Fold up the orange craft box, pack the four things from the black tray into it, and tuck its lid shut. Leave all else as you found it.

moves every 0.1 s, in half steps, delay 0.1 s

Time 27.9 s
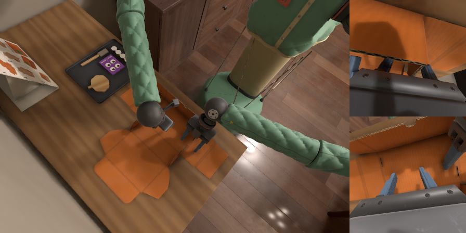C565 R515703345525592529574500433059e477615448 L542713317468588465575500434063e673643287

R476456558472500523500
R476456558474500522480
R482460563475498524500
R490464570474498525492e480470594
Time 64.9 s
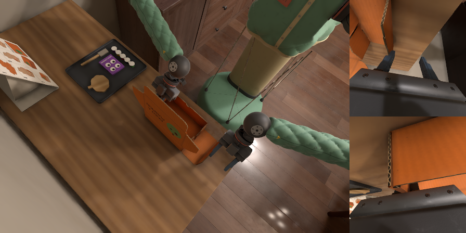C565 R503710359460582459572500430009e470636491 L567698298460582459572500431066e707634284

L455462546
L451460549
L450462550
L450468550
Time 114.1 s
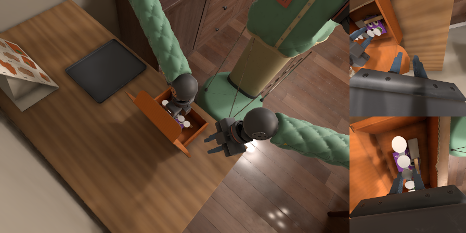C565 R527701343500600501571499571026e477600449 L552671303458591497528510404029e699620282

R497532500498500501510
R500516503498500501508
hold
hold
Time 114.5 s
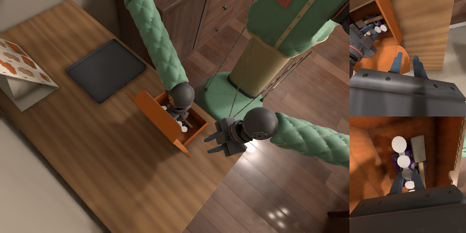C565 R526708342500600500571500571034e477603448 L552671304458591497528509404029e699620282

hold
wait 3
R498498504
R498498507
hold
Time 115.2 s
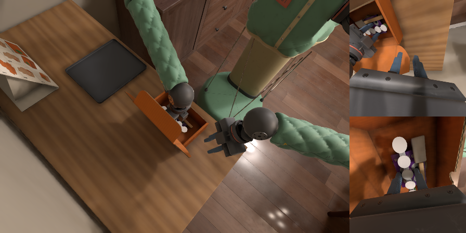C565 R525708343500600500571500571034e477603449 L552671303458591497528510404029e699620282

hold
hold
R502472506 L496486498503514498500
R502446513 L491476494506526495500
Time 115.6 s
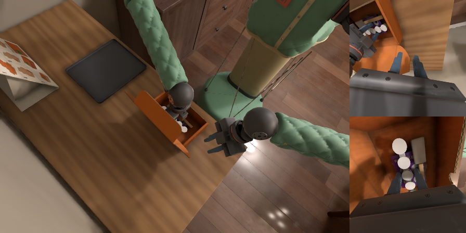C565 R526707343500600500571500571034e477602449 L551670303459591499524510404029e699620282

R497418522e496464521 L487470492509532496500
R489406533e492456536 L485472494509534496503
R475400544501500494500e486462558 L486472491509534496500
R459412555502502489500e480480577 L486476491511534494500
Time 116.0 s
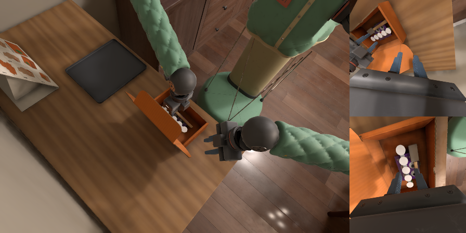C565 R523689349500600500571500571034e474592459 L549665301463592514502516401032e695618282

R447424562501502484500e481490584 L483480490511534494500
R438430564501502484500e483494585 L480484490509534496500
R437436562502502486500e485502584 L482488489509532496500
R431432559504502485500e489502578 L483488488509534496500
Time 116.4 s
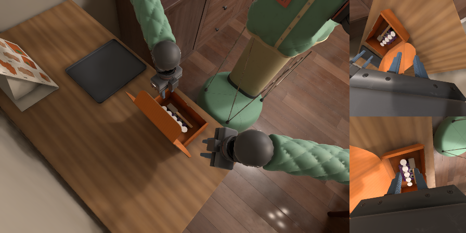C565 R511675361511599500571492570034e471589479 L545662298472591529479524405032e687619282

R425440541503502480500e493506558 L482490486509534496500
R418452517503504478500 L480494487509532496500
R409464485504504472500 L479498486508532494500
R410478460503504468500 L479502486508532494500
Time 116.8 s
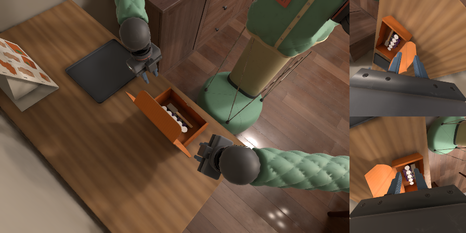C565 R494665365526596502571479568034e469591489 L541661295483590540458531414032e676621283

R413490443502504466500e502538429 L478504484509534496500e416506515
R420494440503504470500e505534416 L478504484509534496503e419502515
R433492447502504476500e508530417 L479502486509534496500
R453494463501504482500 L480502487509530496500
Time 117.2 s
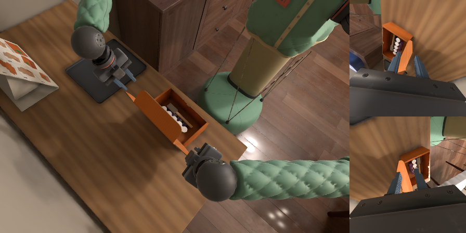C565 R477663354548588503566462565034e470597478 L535663292498587549440538430035e662620286

R477494482 L488500494505518496500
R495496494
R504494499500500500500
R506494501
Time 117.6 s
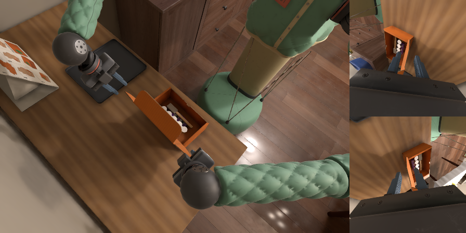C565 R473663351551586503565459565034e470599474 L533663291503586551435541436035e657621287

hold
hold
hold
L503496500
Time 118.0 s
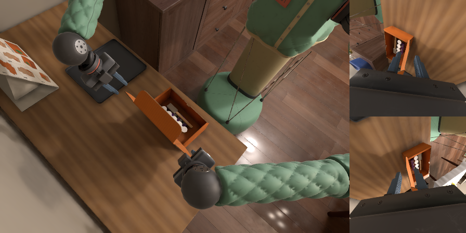C565 R473663351552586503565459564034e470599474 L533663291503586551436541435035e657621287

hold
hold
hold
R504496499
R506496498 L504496499
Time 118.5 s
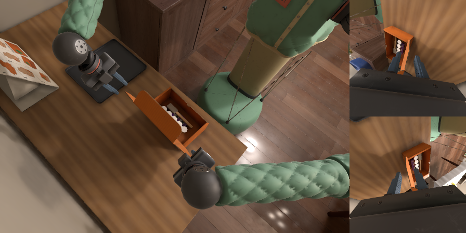C565 R473663351552586503565459564034e470599474 L533663291503586551436541435035e657621287

hold
hold
hold
R514516502501502502500 L505516514500498500500
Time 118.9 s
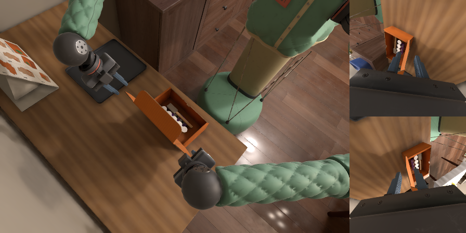C565 R474663351552586503565459564034e470599474 L534663291503586551436541435035e657620287

R527534502501504502496 L506536525499494498495
R532544503 L507546530
R527536502500502500486e502522479 L505536524499498498485
R518522501 L504522515
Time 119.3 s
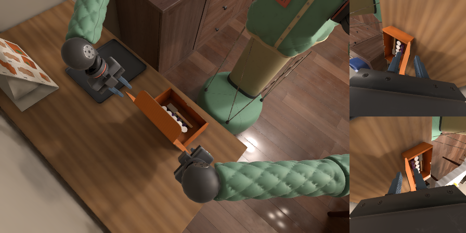C565 R478670351551586502566459563021e470602475 L534670295503586550438541433021e659625287

R511508502500500500500 L504512509
R506502501
hold
hold
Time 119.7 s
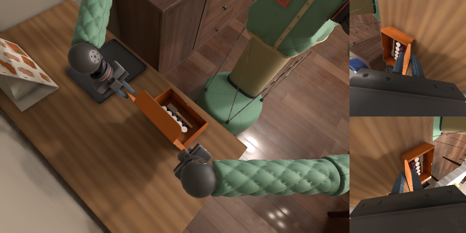C565 R480673351551586502566459563020e470603475 L534673297503586550438541433020e659626287

R503496500500500500480 L501496502501500502480
hold
L503498500500500500500
hold
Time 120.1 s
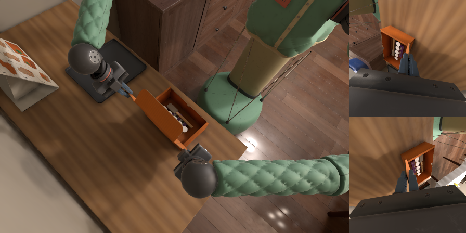C565 R480673351552586502566459563002e470603475 L534673297503586551438541433002e659626287

R504496502501502502500 L504496502499498498500
R508492507503512508500 L508492507493486498500
R514490512504526512500 L514490512489474496500e509488496
R521488514506532515500 L516488515486468495500
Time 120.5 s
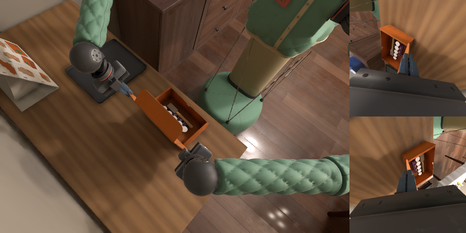C565 R481672352548588499573461556002e469601478 L535672298500588547445539427002e663625286

R521488514505534516500 L516488518485466496500
R521490514505534516500 L516490518483466498500
R521490512504534515500e502474513 L513490518485466496500
R521490512504534515500e503472508 L512490519486466498500
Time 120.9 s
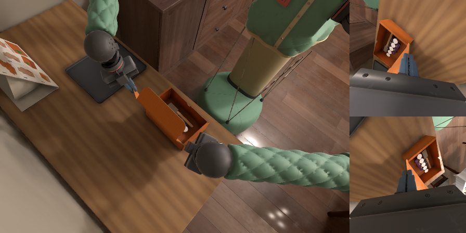C565 R485671355537592491588468535002e469595485 L538671302492593536465531412002e670621284

R523490510502534516500 L513492520484466499500
R526490511500534517500 L514492522484466502500e515480496
R526492511499534516500 L514492525486466501500
R527494510499536516500 L514494525486466501500
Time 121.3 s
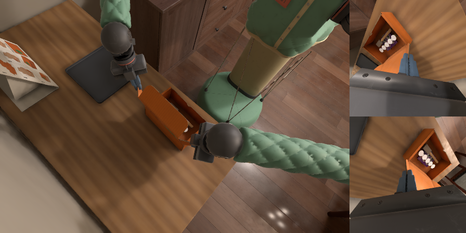C565 R489670357523596483597479512002e470589491 L540670306484596522488520403002e676616283

R527494510499536516500 L511496524485466504500
R529496508498536514500e504476492 L511498524485466504500
R528496507497534512500e504476489 L509498526486466505500
R528498507495536514500e507472482 L509498526486464505500
